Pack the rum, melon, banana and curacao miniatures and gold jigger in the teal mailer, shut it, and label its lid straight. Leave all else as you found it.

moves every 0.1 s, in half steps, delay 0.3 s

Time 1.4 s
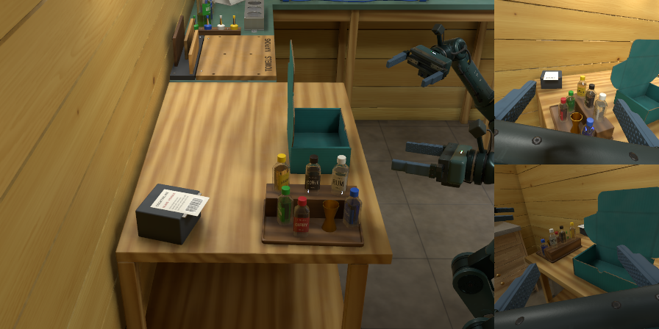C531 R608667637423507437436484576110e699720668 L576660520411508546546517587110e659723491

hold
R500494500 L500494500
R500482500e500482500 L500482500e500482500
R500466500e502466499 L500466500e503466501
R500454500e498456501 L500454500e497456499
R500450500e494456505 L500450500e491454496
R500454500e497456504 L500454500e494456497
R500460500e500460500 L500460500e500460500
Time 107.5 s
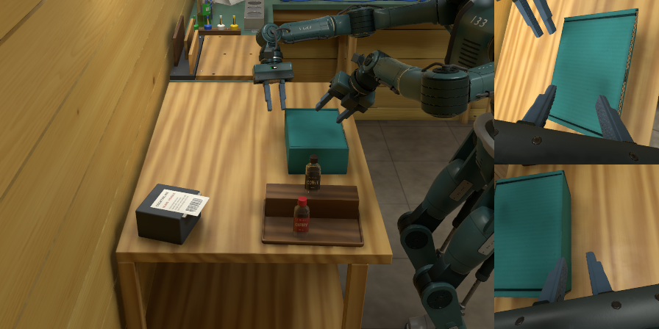C531 R523696645509579439401500485028e588652705 L551685613452578540584554496057e595627519

R541482514500504500500 L434488417494500514500
R541482513502504499500 L434490417494502514500
R539482513502506499500 L434490417494502514500e526494480
R541484513 L435494415495500516500
R541484513500504500500 L437496415495500516500
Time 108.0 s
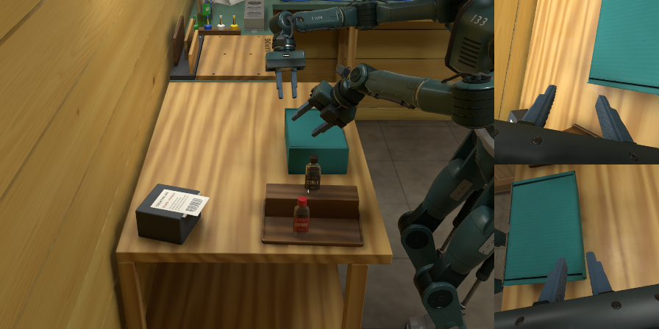C531 R533690651505580441400500491028e596651721 L532681588440571536574566492057e607627507

R540484511502506499500 L439504415494500514500
R540484511502506499500 L439510415494500514500
R540484511502504499500 L442518415495500516500
R540486511502504499500e526486532 L445524413493500517500e499510498
R541486510500504500500 L447528413493500517500e495514503
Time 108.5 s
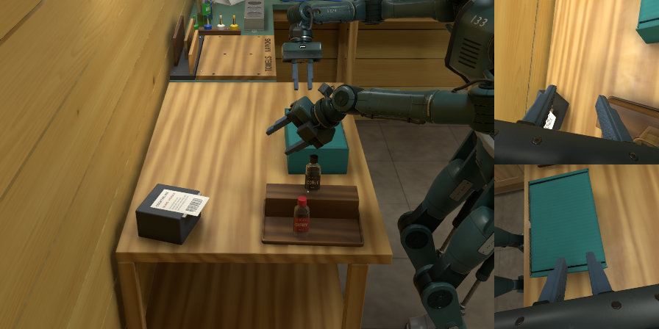C531 R544685654502581442400500497028e604650732 L514681564431564534564576488057e611628503

R541484513500504500500 L451528415493500517500e494524505
R537486510502504499500 L459528427494500514500
R529488507502504499500 L466524443495500512500
R515492503 L481514469497500508500
R505498502 L494506489
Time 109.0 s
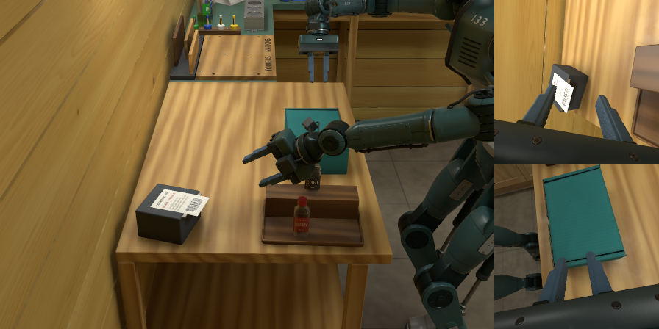C531 R555681657499582442400500501028e611647740 L500688541422555530552584483057e611635504

hold
hold
hold
hold
L501500502
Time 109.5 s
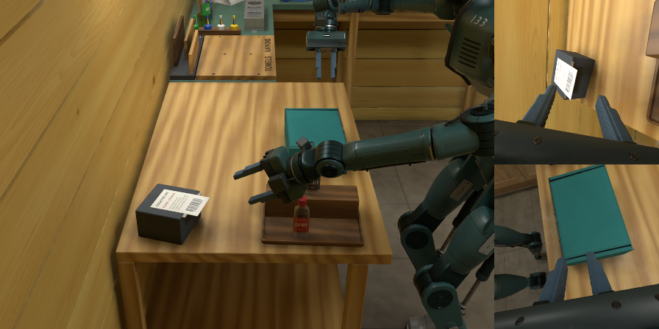C531 R558680658499582443400500502028e612647741 L497690535419551530548586482057e611639504

hold
L501500502
hold
hold
B501500500
B510500502
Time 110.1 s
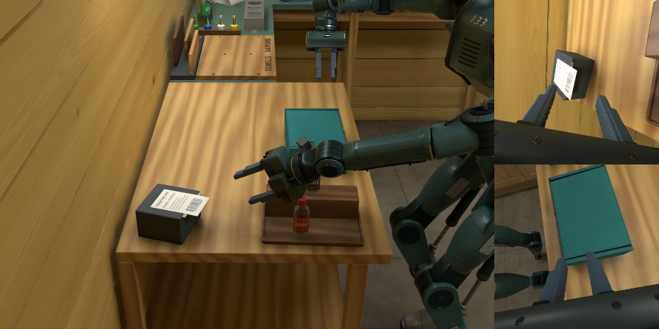C531 R558680658499582443400500502028e612647741 L497690536420551530548586482057e611639504

B524499506
B535499509
B536499509
B526499506
hold
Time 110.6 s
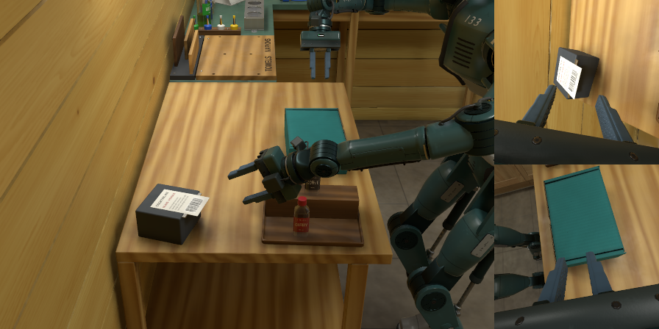C531 R549679657500582443400500501028e602647741 L489690533419551529548586483057e604639504

hold
hold
hold
L497502499
hold
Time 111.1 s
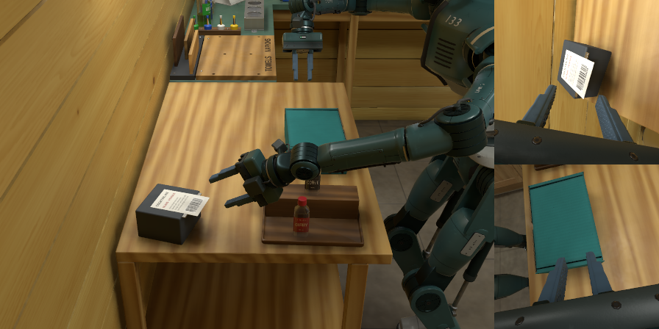C531 R542679656500582443400500500028e594647740 L484690532419551528548586483057e598639504

hold
hold
L495506503
L489512506
L478520509
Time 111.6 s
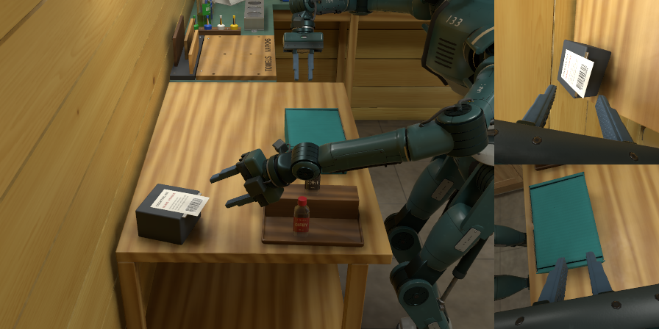C531 R542680656500582443400500500028e594647741 L484690532419551528548586483057e598639504

L468530512
L465532516
L465528514
L466518513500500500500
L470510511
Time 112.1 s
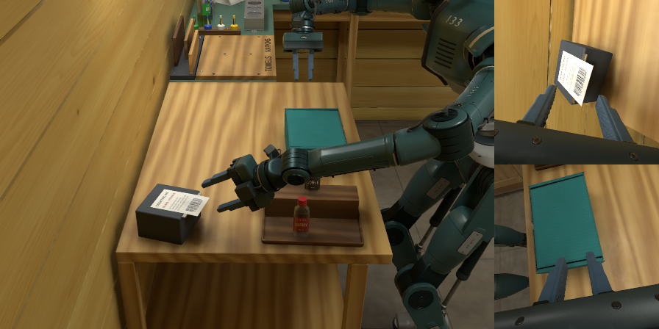C531 R542680656500582443400500500028e594647741 L477696535419551528548586483057e592645509

L477504508
L485502506
hold
hold
hold
